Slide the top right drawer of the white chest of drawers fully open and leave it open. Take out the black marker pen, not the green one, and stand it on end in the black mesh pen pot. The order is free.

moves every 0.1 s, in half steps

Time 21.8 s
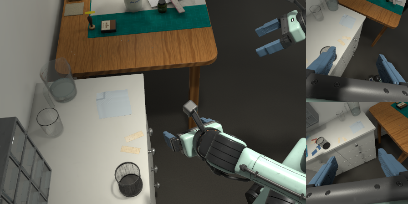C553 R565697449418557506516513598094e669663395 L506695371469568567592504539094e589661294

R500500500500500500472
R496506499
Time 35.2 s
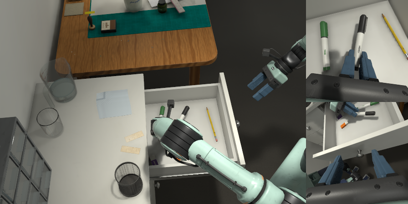C553 R574772458431567473493531595066e621666441 L502805447526580555590500457016e504702368

L494392484
L496414486
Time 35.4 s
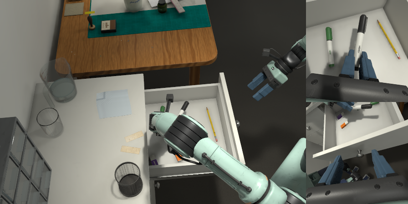C553 R574772458431567473493531595066e621666441 L501797446526580555590500457016e507694366

L498446493
hold
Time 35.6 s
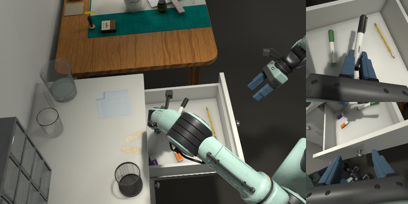C553 R574772458431567473493531595066e621666441 L501789445526580555590500457016e509690364

L500492500
hold
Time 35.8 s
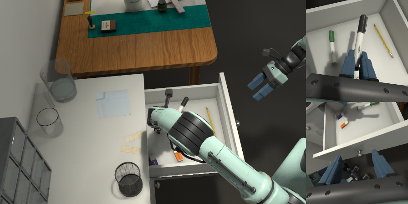C553 R574772458431567473493531595066e621666441 L501788445526580554590500457016e509689364

hold
L499492498501502504500
L498482493504504509500
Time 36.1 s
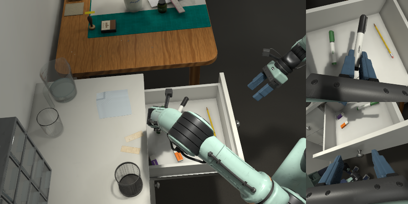C553 R574772458431567473493531595066e621666441 L501788444526580554590500457016e509689364

L496466486507508519500
L491450479509512527500
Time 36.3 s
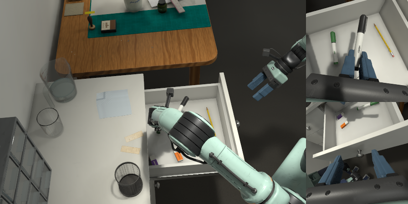C553 R574772458431567473493531595066e621666441 L501785444523580555589505455016e510686362

L488430470513518537500
L484416460512522545500
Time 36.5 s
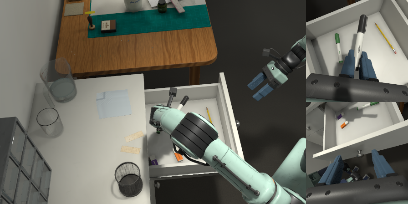C553 R574772458431567473493531595066e621666441 L499780441518580557586516451016e512681357

L484408448512526553500
L482406439509526558500
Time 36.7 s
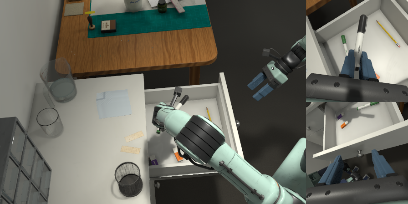C553 R574772458431567473493531595066e621666441 L498772437510580560578531446016e515675351

L482408433504528559500
L479412428500528560500
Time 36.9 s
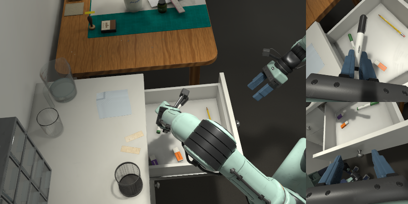C553 R574772458431567473493531595066e621666441 L496763431500579561566546441016e520668343

L477416421495526561500
L476422416490524559500
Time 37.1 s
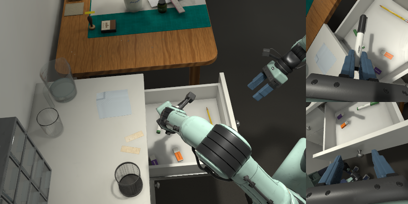C553 R574772458431567473493531595066e621666441 L494756424490578562551557436016e526663336

L478434423487522553500
L480446432486518544500
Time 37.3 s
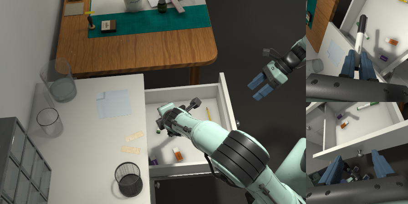C553 R574772458431567473493531595066e621666441 L492749417481578560536563431016e532659329

L480456436485516539500
L478454430480518540500
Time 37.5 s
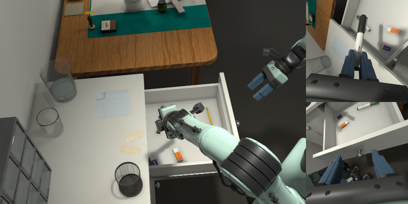C553 R574772458431567473493531595066e621666441 L490745412475577558524563427016e536657323

L473448418474520547500
L469444404469522552500e547500415
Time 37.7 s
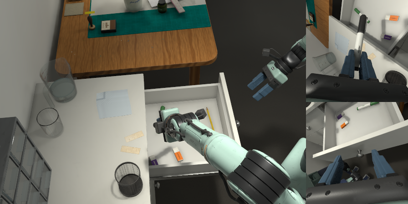C553 R574772458431567473493531595066e621666441 L488741405468577555512561422016e538657316

L466444397465522552500e552502419
L465448395459524551500e550504427
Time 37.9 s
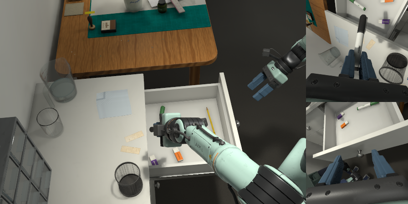C553 R574772458431567473493531595066e621666441 L485736396459576550497554416016e543657308

L465454395454524547500e544508433
L463462396451522542500
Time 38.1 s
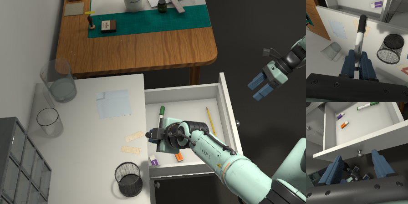C553 R574772458431567473493531595066e621666441 L482731387451575544483541411016e547658302

L462472398450520536500
L465480409455518529500
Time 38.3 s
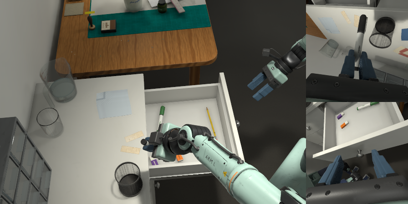C553 R574772458431567473493531595066e621666441 L478729378444575536473525407016e550659298

L467486424461514522500
L474492445470510517500
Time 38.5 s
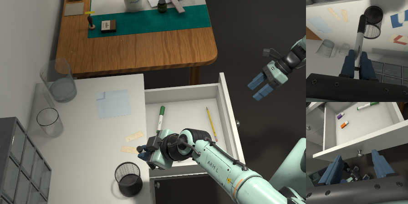C553 R574772458431567473493531595066e621666441 L475727371440574530467511406016e551660295

L481496464480506511500
L491500479488504507500
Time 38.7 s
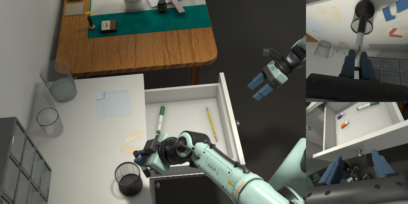C553 R574772458431567473493531595066e621666441 L473727367438574526464503407016e552660294

hold
L499500498
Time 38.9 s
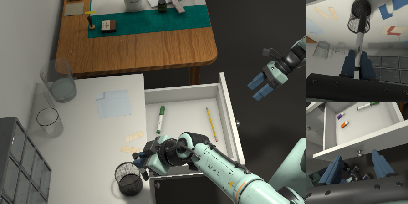C553 R574772458431567473493531595066e621666441 L473727366437573525464500407016e553660294

hold
hold
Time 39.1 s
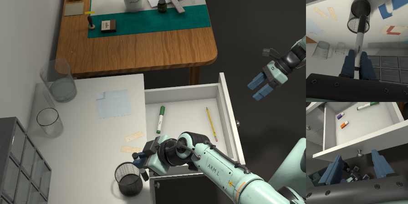C553 R574772458431567473493531595066e621666441 L473727366437573525464500407016e553660294

L486502506
L471504513
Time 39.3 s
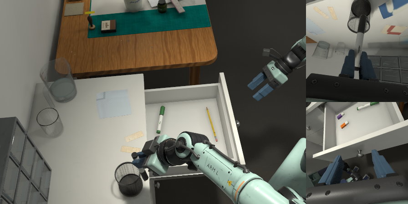C553 R574772458431567473493531595066e621666441 L472727366437573525463500407016e552659295

L448510523
L431518531502500501500
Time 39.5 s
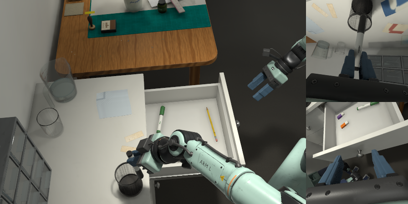C553 R574772458431567473493531595066e621666441 L467728369437574525464500407016e550659298

L429536532
L437554526
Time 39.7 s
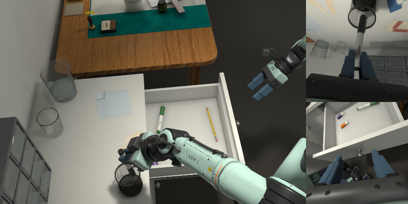C553 R574772458431567473493531595066e621666441 L461731372437573525463500407016e545658305

L455574519
L472588511
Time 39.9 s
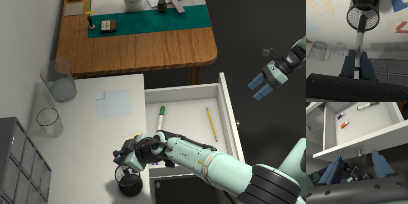C553 R574772458431567473493531595066e621666441 L457738373437573525464500407016e541657311

L486592506
L493588504
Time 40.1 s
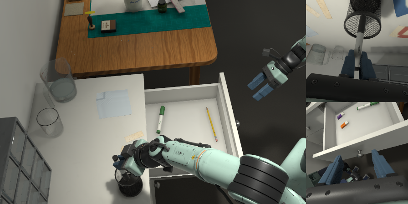C553 R574772458431567473493531595066e621666441 L455746374437573525464500407016e537658317

L498570501
L499552502
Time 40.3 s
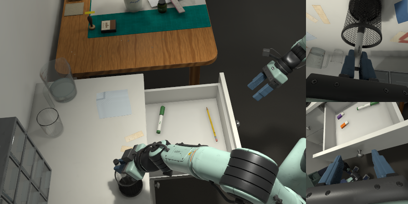C553 R574772458431567473493531595066e621666441 L455751374437573525463500407016e534659321

L500532500
L500520500
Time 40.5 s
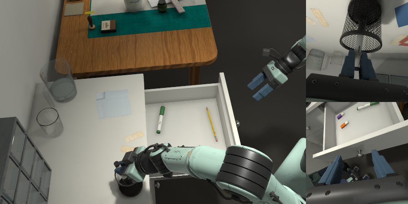C553 R574772458431567473493531595066e621666441 L455755374437573525463501407016e532659323

hold
hold
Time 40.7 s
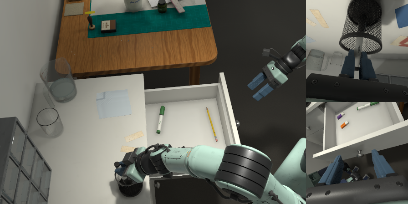C553 R574772458431567473493531595066e621666441 L455756374437573525463501407016e532659323

hold
hold
L500502500500500500520
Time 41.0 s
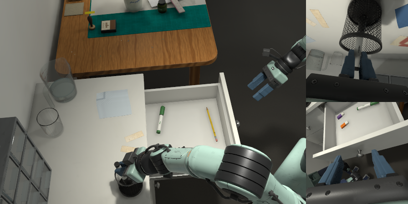C553 R574772458431567473493531595066e621666441 L455756374437573525464501407016e532659323

hold
hold
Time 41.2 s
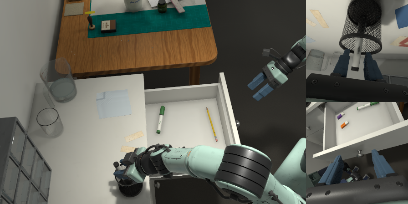C553 R574772458431567473493531595066e621666441 L455756374437573525463501407036e531660323

hold
L504494499
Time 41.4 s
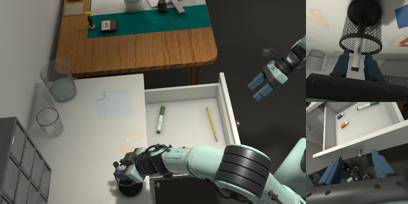C553 R574772458431567473493531595066e621666441 L455756374437573525464501407036e531660324

L511486497
L526470491
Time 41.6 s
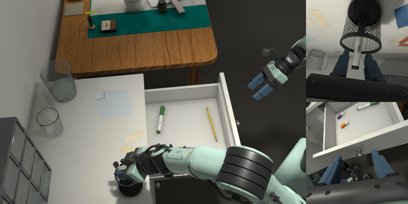C553 R574772458431567473493531595066e621666441 L456754374437573525464501407036e532659323

L542450483
L560430477
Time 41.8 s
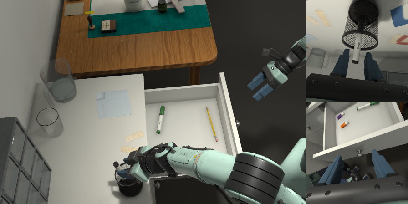C553 R574772458431567473493531595066e621666441 L460750372436573525464501407036e536658318

L574416473
L574420473e574504398
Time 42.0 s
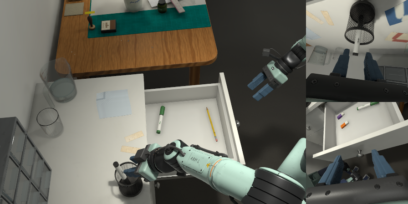C553 R574772458431567473493531595066e621666441 L467742369436573525464501407036e542657310

L562436478e559512417
L541458487
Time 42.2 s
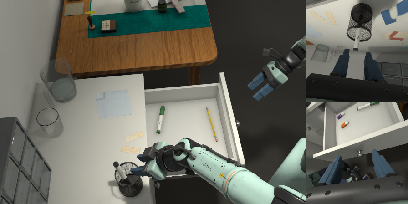C553 R574772458431567473493531595066e621666441 L472736367436573526463501407036e548658301

hold
hold
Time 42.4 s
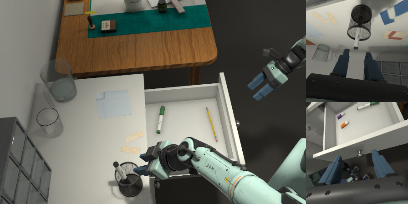C553 R574772458431567473493531595066e621666441 L474735367437573525463501407036e550659298

hold
hold
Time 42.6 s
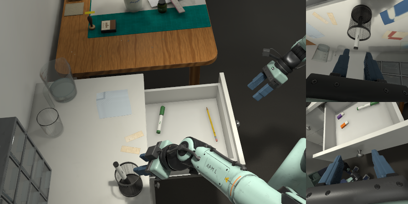C553 R574772458431567473493531595066e621666441 L473735367437573525463501407036e550659298

L500500500
hold
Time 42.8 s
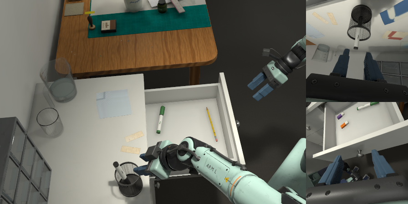C553 R574772458431567473493531595066e621666441 L473735367437573525463501407036e550659298

hold
hold
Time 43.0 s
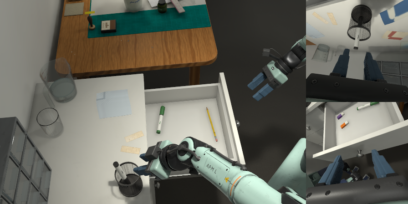C553 R574772458431567473493531595066e621666441 L473735367437573525463501407036e550659298

hold
hold
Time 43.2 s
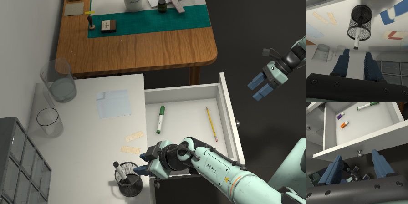C553 R574772458431567473493531595066e621666441 L473735367437573525463501407036e550659298

done
